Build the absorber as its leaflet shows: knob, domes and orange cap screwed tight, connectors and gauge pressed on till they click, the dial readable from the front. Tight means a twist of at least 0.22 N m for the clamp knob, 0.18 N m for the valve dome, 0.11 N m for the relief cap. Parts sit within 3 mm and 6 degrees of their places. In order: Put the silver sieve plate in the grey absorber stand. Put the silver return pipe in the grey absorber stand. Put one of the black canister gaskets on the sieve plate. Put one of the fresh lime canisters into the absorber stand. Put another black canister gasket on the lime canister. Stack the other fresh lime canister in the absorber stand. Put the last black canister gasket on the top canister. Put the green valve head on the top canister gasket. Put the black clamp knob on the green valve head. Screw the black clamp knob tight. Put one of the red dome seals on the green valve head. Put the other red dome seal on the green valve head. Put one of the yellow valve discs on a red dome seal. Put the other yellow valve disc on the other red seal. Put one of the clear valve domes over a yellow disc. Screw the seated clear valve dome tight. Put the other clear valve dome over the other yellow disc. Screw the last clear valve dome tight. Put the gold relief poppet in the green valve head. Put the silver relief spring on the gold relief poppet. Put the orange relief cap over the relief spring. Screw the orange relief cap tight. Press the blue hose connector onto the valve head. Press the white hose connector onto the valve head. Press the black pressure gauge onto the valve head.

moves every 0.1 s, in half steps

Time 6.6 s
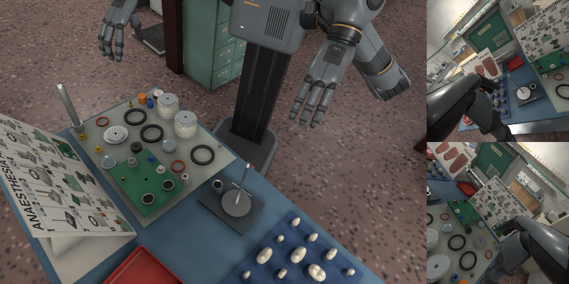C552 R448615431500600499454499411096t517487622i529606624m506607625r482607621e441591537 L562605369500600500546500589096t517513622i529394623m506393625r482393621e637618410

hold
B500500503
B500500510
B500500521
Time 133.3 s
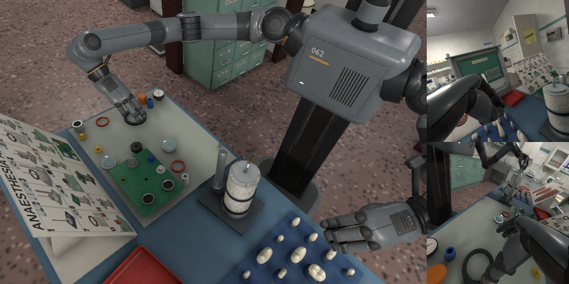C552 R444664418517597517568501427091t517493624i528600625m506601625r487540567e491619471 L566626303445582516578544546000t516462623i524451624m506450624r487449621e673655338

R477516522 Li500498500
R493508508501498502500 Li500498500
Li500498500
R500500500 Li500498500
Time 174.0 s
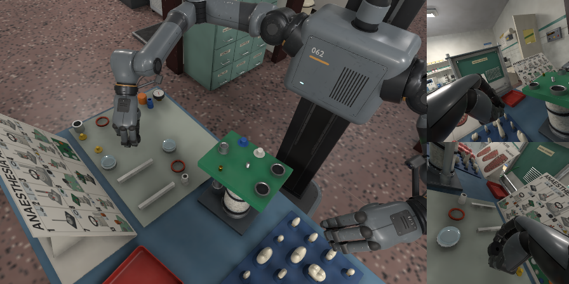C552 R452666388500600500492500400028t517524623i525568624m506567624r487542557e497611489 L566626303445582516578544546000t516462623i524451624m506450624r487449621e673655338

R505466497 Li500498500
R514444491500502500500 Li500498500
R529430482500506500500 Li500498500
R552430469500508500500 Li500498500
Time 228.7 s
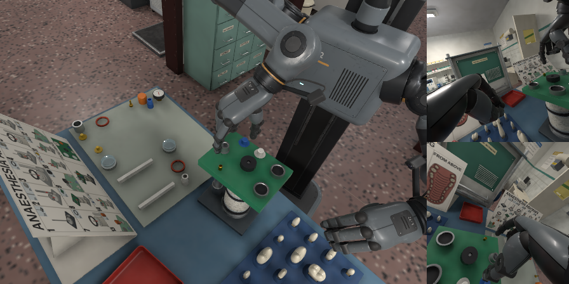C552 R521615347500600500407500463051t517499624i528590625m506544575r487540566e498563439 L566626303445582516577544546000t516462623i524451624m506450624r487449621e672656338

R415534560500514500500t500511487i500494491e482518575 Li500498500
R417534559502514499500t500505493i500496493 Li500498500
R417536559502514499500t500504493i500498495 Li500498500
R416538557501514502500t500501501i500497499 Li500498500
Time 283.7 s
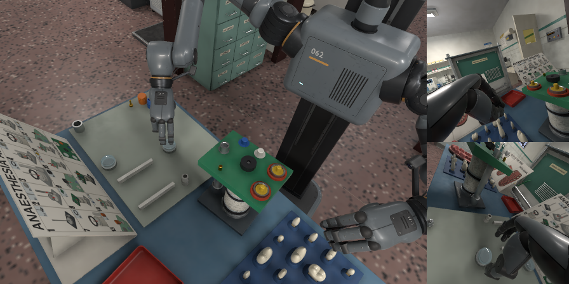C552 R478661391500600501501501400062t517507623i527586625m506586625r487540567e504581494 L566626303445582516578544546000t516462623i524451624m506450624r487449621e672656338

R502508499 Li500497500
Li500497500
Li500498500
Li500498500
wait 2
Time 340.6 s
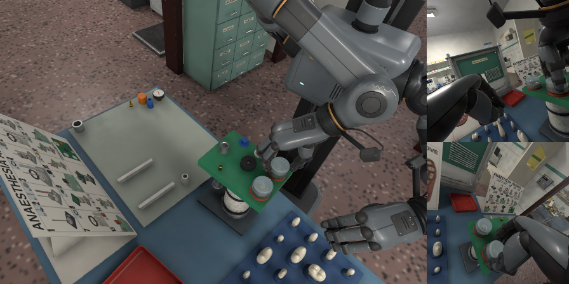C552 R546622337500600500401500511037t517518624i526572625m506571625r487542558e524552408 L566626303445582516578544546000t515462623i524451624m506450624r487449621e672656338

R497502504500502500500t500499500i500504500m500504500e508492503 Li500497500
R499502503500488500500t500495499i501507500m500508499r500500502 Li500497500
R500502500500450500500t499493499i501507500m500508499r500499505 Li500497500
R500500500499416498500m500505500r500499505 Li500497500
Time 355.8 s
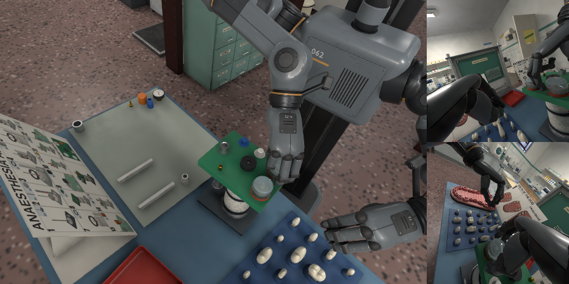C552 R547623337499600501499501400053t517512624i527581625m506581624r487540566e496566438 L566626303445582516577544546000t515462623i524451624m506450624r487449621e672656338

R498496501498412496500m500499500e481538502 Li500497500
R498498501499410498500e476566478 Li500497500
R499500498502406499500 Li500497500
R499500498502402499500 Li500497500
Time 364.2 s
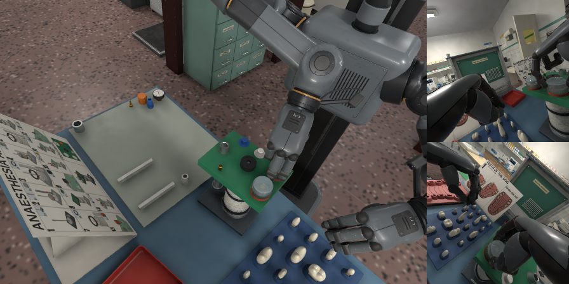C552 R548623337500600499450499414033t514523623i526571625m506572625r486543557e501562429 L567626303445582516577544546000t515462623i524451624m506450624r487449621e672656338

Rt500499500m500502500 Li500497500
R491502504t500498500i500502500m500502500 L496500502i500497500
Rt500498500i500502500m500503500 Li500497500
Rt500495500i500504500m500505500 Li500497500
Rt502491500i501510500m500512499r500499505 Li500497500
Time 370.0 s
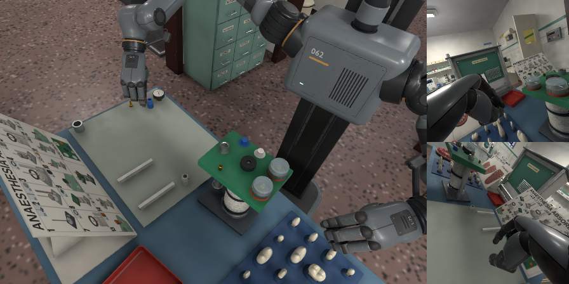C552 R456646411502600496494496400010t517527623i525565625m506544575r487540567e512582502 L566626303445582516578544546000t515462623i524451624m506450624r487449621e672656338

R437538574500488500500 Li500497500
R437540574500488500500 Li500497500
R437540572500488500500 Li500498500
R439536568501490502500
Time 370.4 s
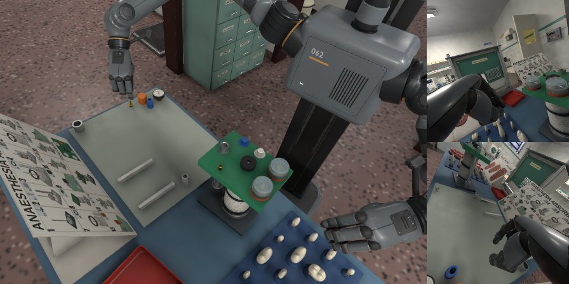C552 R442655428503600495503495400010t517527623i525565625m506544575r487540567e508582498 L566626303445582516577544546000t515462623i524451624m506450624r487449621e672656338

R446532563501490502500
R460526547500492500500 Li500497500
R474516530500496500500 Li500497500
R487508515 Li500497500
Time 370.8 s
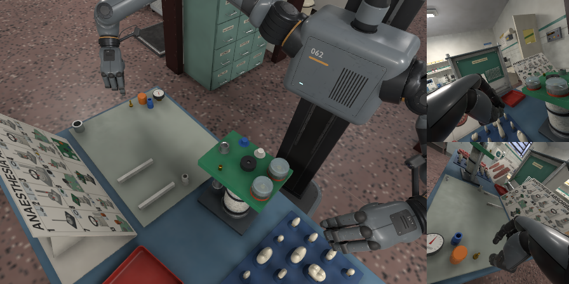C552 R433660438503600495509495401010t517527623i525565625m506544575r487540567e503582492 L566626303445582516578544546000t515462623i524451624m506450624r487449621e672656338

Li500497500
Li500497500
Li500497500
Li500497500
Li500497500
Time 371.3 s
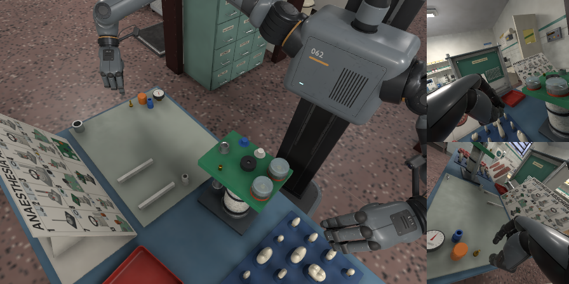C552 R433660439502600495509495401010t517527623i525565625m506544575r487540567e503582492 L566626303445582516578544546000t515462623i524451624m506450624r487449621e672656338

Li500497500
Li500497500
Li500497500
Li500497500
Li500497500
R505506502 Li500497500
R513512500 Li500497500
R521526501 Li500497500
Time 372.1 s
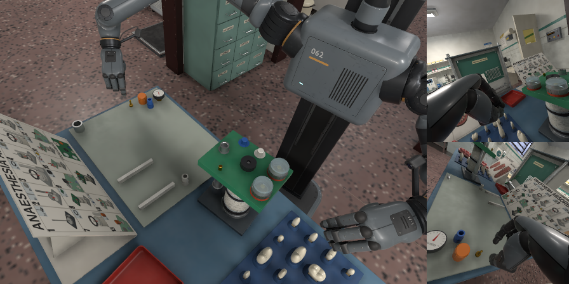C552 R434662439502600495509495401010t517527623i525565625m506544575r487540567e503582492 L566626303445582516578544546000t515462623i524451624m506450624r487449621e672656338

R525538501 Li500498500
R518544500
R507542501
R500534500 Li500497500
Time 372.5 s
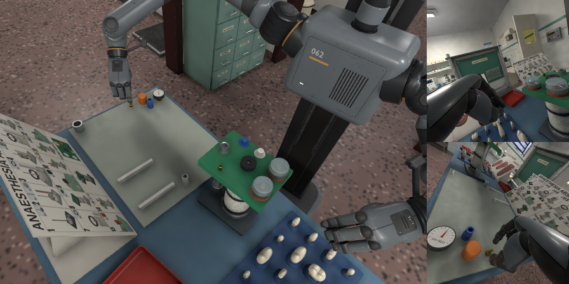C552 R437672439502600495509495401010t517527623i525565625m506544575r487540567e503583492 L566626303445582516578544546000t515462623i524451624m506450624r487449621e672656338

R500524500 Li500497500
R502512499 Li500497500
Li500497500
R500500500 Li500497500
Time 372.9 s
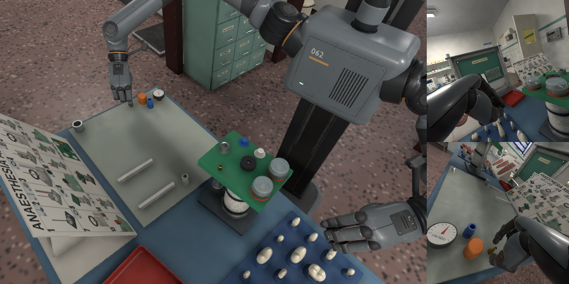C552 R438674439502600495509495401010t517527623i525565625m506544575r487540567e501583491 L566626303445582516578544546000t515462623i524451624m506450624r487449621e672656338

Rt500504500i500497500 Li500497500
Ri500496500 Li500497500
Li500497500
Rt500503500i500496500 Li500497500
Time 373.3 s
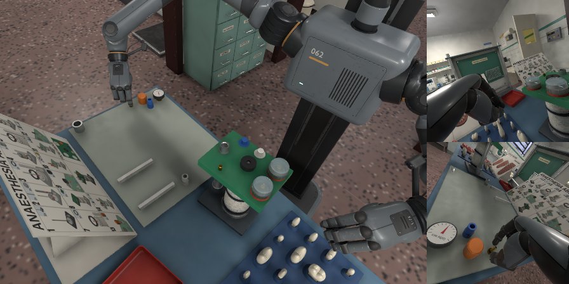C552 R437674439502600495509495401005t517531623i525562625m506544575r487540567e501583491 L566626303445582516578544546000t515462623i524451624m506450624r487449621e672656338

Rt500503500i500496500 Li500497500
Ri500496500 Li500497500
Rt500503500i500495500 Li500497500
Rt500503500i500495500 Li500497500
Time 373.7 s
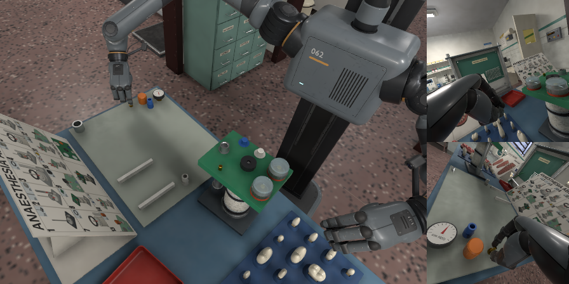C552 R437674439502600495509495401000t517534623i524556625m506544575r487540567e501583491 L566626303445582516578544546000t515462623i524451624m506450624r487449621e672656338

Rt500503500i500495500 Li500497500
Rt500503500i500495500 Li500497500
Rt500501500i500498499 Li500498500
Rt500503499i500496498m500500498r500500498
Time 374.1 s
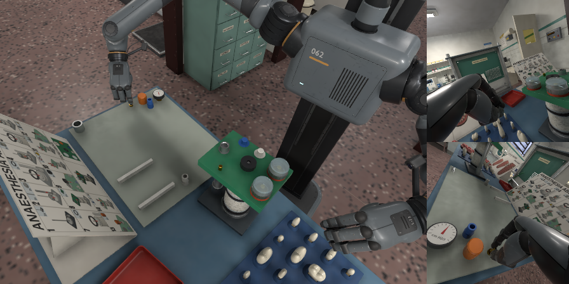C552 R437674439502600495509495401000t517535624i524554625m506544575r487540567e501583491 L566626303445582516578544546000t515462623i524451624m506450624r487449621e672656338

R501498502m500500497r500500497 Li500497500
R500490500t501505499i500495499 Li500497500
R500476500m500500497r500500497 Li500497500
R500462500m500500497 Li500497500
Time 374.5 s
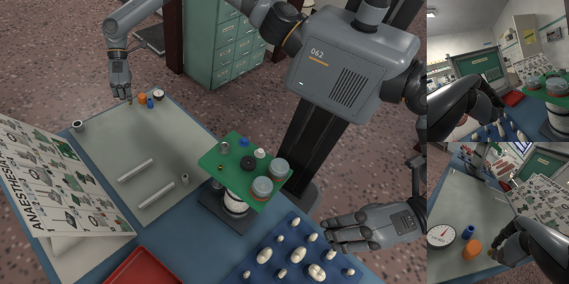C552 R437671439502600495509495401000t516536623i524553625m506544571r487541563e502583492 L566626303445582516578544546000t515462623i524451624m506450624r487449621e672656338

R500458500 Li500497500
R500466500 Li500497500
R500476500 Li500497500
Li500497500
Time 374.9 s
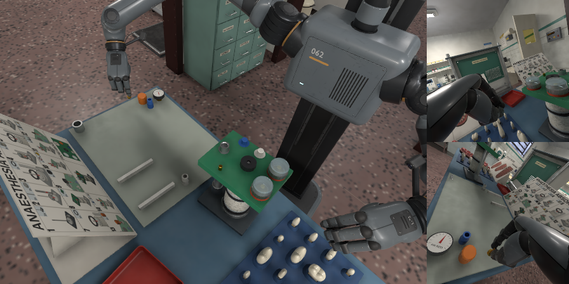C552 R437664439502600495509495401000t516536624i524553625m506544569r487541562e505582495 L566626303445582516578544546000t515462623i524451624m506450624r487449621e672656338

Li500497500
Rr500501499 Li500497500
Li500497500
Li500497500
Li500498500
R505496496
R512492488
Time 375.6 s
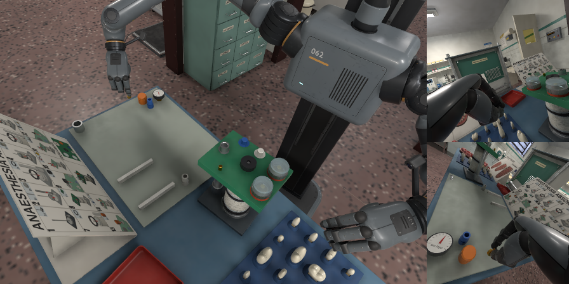C552 R438664439502600495509495401000t516536624i524553625m506544569r487541562e505582495 L566626303445582516578544546000t515462623i524451624m506450624r487449621e672656338

R523484474500502500500 Li500497500
R541472456500506500500 Li500497500
R554462441500508500500e532506536 Li500497500
R563456433500508500500 Li500497500
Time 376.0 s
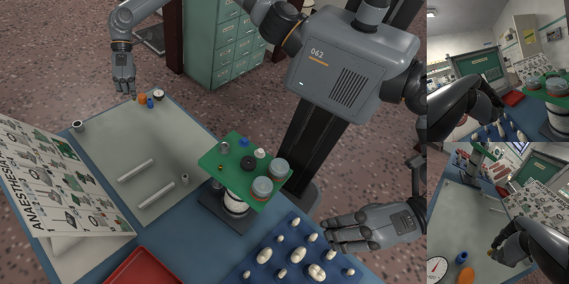C552 R444660432502600495506495400000t516536624i524553625m506544569r487541562e510582500 L566626303445582516578544546000t515462623i524451624m506450624r487449621e672656338

R567454426498508501500 Li500497500
R568456428500510500500 Li500497500
R565454427499510498500 Li500497500
R567454426497508499500 Li500497500
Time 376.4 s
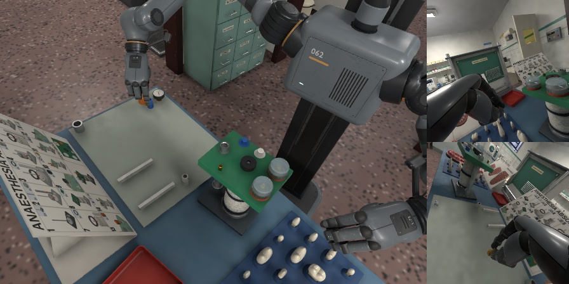C552 R460648414502600495498495400000t516536624i524553625m506544569r487541562e514582504 L566626303445582516578544546000t515462623i524451624m506450624r487449621e672656338

R567456426497508499500 Li500497500
R567456426499510498500 Li500497500
R567456426500510500500 Li500497500
R565456427500510500500 Li500497500
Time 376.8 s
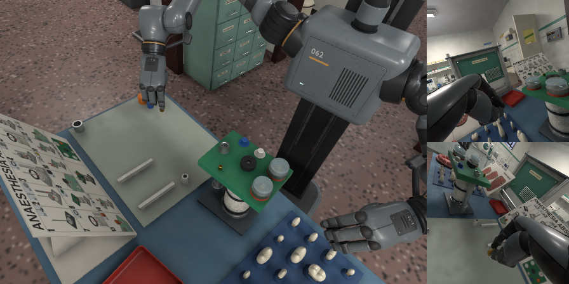C552 R475639398501600495491495401000t516536624i524553625m506544569r487541562e514580503 L566626303445582516578544546000t515462623i524451624m506450624r487449621e672656338

R567454426499510498500 Li500497500
R568454428497510499500 Li500497500
R568454428497508499500 Li500497500
R565456427499508498500 Li500498500
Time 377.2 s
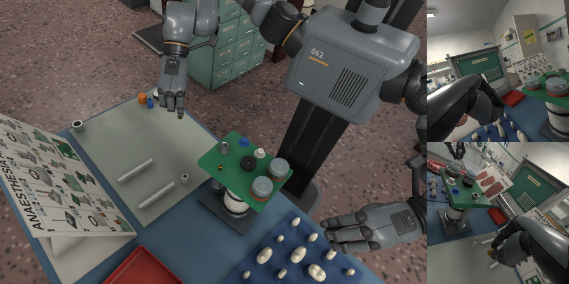C552 R489628381501600494484494401000t516536624i524553625m506544569r487541562e508579496 L566626303445582516578544546000t515462623i524451624m506450624r487449621e672656338

R565456427500510500500
R567456426498510501500
R567454426497510499500e466478428 Li500497500
R567454426499510498500 Li500497500
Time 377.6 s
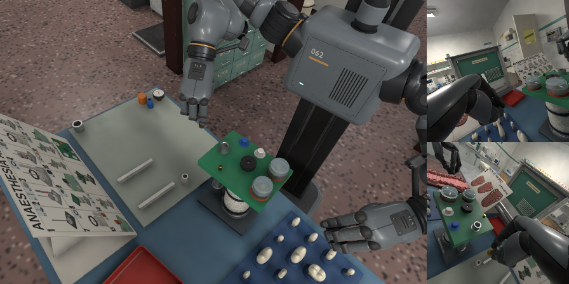C552 R504619365501600494477494403000t516536624i524553625m506544569r487541562e499576482 L566626303445582516578544546000t515462623i524451624m506450624r487449621e672656338

R561462433500508500500 Li500497500
R553480444500508500500 Li500497500
R537498461 Li500497500
R517516481497502499500 Li500497500
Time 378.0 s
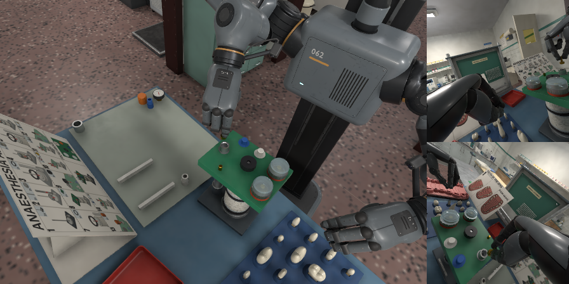C552 R515613353501600494472495404000t516536624i524553625m506544569r487541562e495572466 L566626303445582516577544546000t515462623i524451624m506450624r487449621e672656338

R505522496 Li500497500
Rt503504499i500495498 Li500497500
R499504503 Li500497500
Li500497500
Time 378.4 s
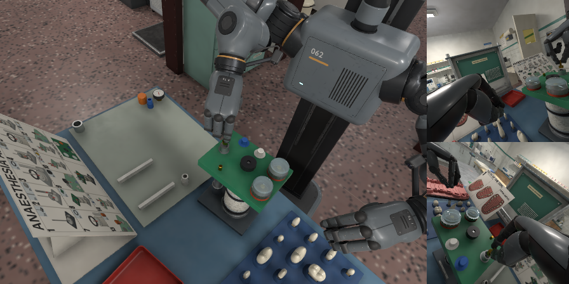C552 R516617352501600493471494404000t517536624i524553625m506544569r487541562e494572466 L566626303445582516578544546000t515462623i524451624m506450624r487449621e672656338

Li500497500
Li500497500
Li500497500
Li500497500
Li500497500
R500502500 Li500498500
